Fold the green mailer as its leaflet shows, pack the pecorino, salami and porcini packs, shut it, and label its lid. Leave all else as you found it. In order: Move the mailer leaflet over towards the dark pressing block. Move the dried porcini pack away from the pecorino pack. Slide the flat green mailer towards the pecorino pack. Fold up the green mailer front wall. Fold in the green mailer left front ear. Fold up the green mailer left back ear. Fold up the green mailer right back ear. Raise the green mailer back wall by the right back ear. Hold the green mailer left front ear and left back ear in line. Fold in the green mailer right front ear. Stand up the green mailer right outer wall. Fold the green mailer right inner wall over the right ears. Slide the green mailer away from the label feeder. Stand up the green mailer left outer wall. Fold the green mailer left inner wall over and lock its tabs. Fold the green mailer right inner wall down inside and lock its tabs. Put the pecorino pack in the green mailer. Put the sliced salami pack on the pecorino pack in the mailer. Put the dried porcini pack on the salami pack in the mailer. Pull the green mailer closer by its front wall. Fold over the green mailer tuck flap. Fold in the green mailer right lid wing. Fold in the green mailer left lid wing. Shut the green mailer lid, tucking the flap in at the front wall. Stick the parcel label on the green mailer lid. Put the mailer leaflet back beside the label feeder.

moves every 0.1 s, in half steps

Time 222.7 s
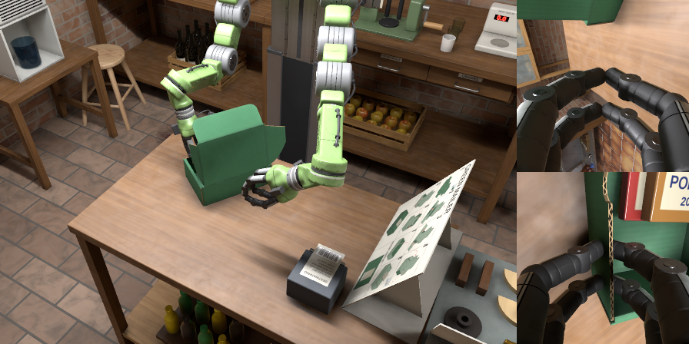C542 R446752548521595477542470414000t518495645i518508646m482508646r482494646e462709633 L491720476429561534551579465000t519508646i518495646m482493645r482506646e546668531

R498496510500510500500t500525483i500459470m500461471r500537472
R499496515498518499500
R498496516498524499500
R497496518500528500500
R499496519499532502500
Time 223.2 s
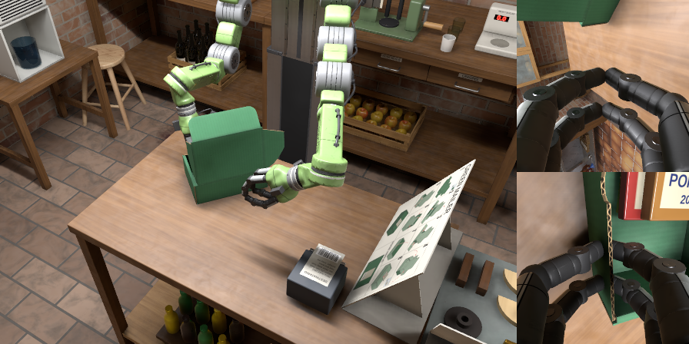C542 R446752551517595474527470408000t518495645i518507646m482508646r482495645e464710637 L491720476429561534551579465000t519508646i518495646m482493645r482506646e546668531

R500498522497534501500
R503498520498536499500e513510528 Li500504498
R504498519498538499500e511510526 Lt500497499
R506498517500540500500e512506524
R507498516499538502500e512502524
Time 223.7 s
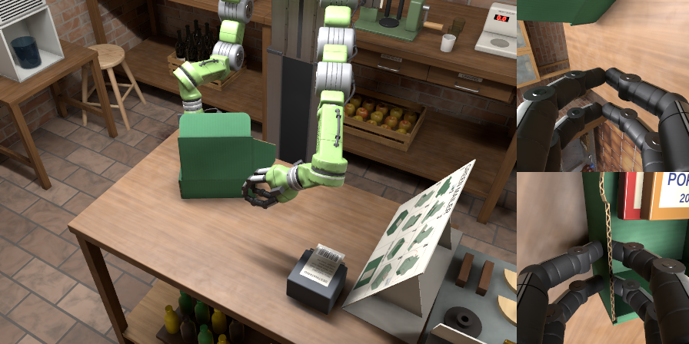C542 R446751556507595470495470405000t518495645i518507646m482508646r482495645e468712645 L491720476429561534551579465000t519508646i518495646m482493645r482506646e546668531

R509498514499538502500e510500523 L500498504
R510498512498538499500e508500518
R511498511498536499500e508500514 Lt500498499
R510500508500532500500e505500510
R509498505499530502500e502500505
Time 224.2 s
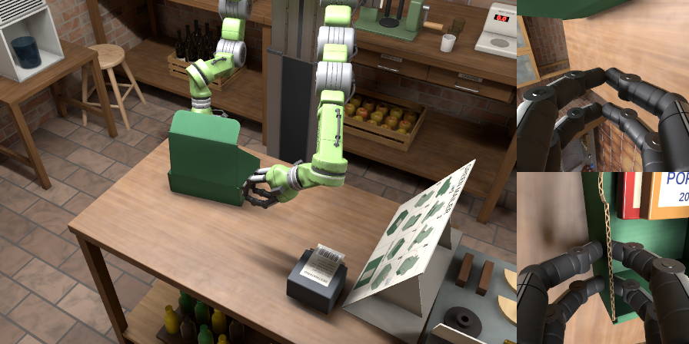C542 R449752558497595469465470411000t518494645i518507646m482508646r482495645e470712650 L491720476429561534551579465000t519508646i518495646m482493645r482506646e546668531

R509498504499528502500e503500503
R507498503500524500500e502500501
R506498502498518499500e501498498
hold
hold
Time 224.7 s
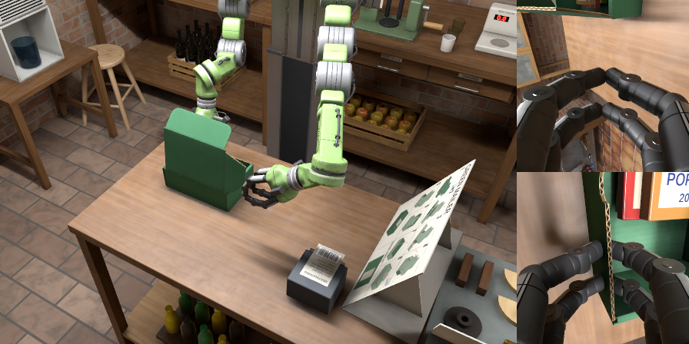C542 R451752558492595470450470419000t518494645i518507646m482508646r482495645e470712650 L491720476429561534551579465000t519508646i518495646m482493645r482506646e546668531

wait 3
R499496504m500461470r500536474
hold
hold
R499498502
hold
L497500507
L480522524500496500500
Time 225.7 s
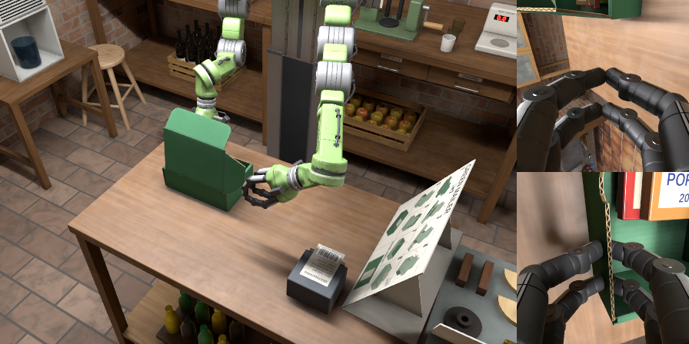C542 R450752558492595470450470419000t518495645i518507646m482508646r482495645e470712650 L491720476429561534551579465000t519508646i518495646m482493645r482506646e546668531

L461548545500494500500
L453558561500494500500
L454550564498496499500
L481532559
L514514553497498501500
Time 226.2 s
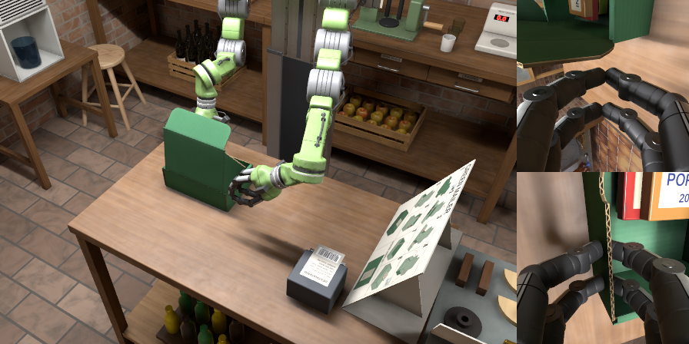C542 R450752558492595470450470419000t518495645i518507646m482508646r482495645e470712650 L481733490428562530553578466000t519508646i518495646m482493645r482506646e543683546

L534506550494496504500
L540508552492496505500
L535508559490496505500r500497499e524544576
L527508564488496504500e521544583
L513504567488494504500i500503499
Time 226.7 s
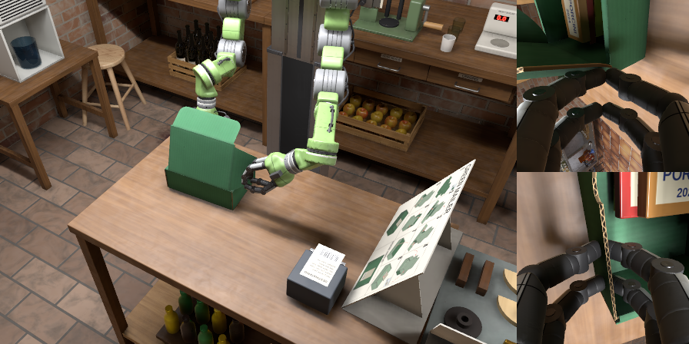C542 R451752558492595470451470418000t518493645i518505646m482508646r482496645e470712650 L490734504424562521552576462000t519508646i518495646m482493645r482506646e550694567

Rt501527484i500463472r500534475 L500498566485492505500r500497498
L483492562481492504500
R500498500499504502500 L468488554481492504500
L456486543481492504500
L450486530481492504500
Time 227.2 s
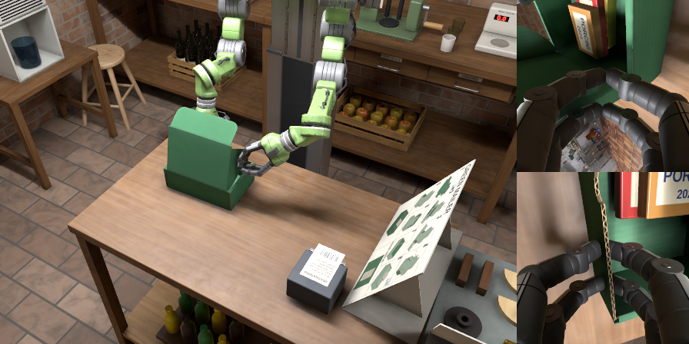C542 R450752558492595470450470419000t518494645i518506646m482508646r482495645e470712650 L484732518422562505553571454000t519509646i518496646m482493645r482507646e552701589

Ri500462471r500535475 L449488517480490501500
Ri500461469r500536474 L448488506481490499500
R501496503 L449488500477490498500
L449490498475488497500
L451492494475488497500
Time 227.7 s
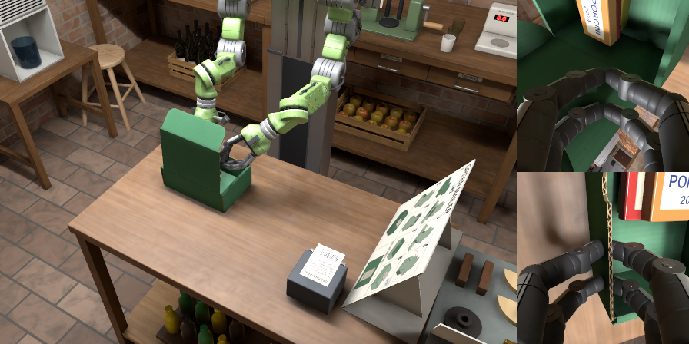C542 R450752558491595470449470419000t519495645i518507646m482507646r482495645e470712650 L471730518423562485559560446000t519508646i518495646m482495645r482507646e552703596

L453494488478490496500
L458496482481490495500
Rt500524485i500459468m500461470 L461496479482492495500m500501500
L475498486488494498500
Lr500497499
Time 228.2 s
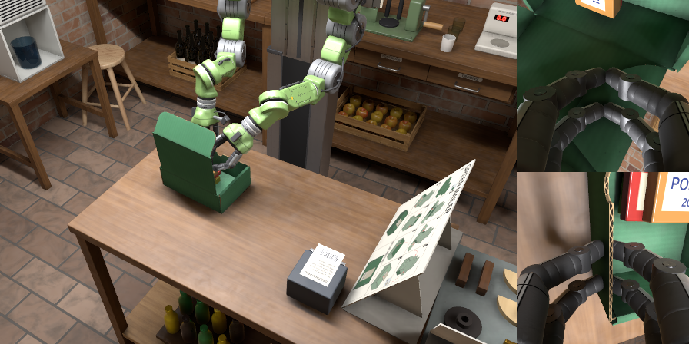C542 R450752558491595470449470420000t519496645i518508646m482507646r482494645e470712650 L460729513427562469566549442000t519508646i518495646m482494645r482507646e550704595

hold
hold
hold
Rt500514493i500474485m500476486r500522488 L540502507529520503500t500501499i500500499m500499500r500500499
R501496503t500501499i500497499m500497499r500503499 L580502514557536507500t500514501i500485502m500484502r500514502
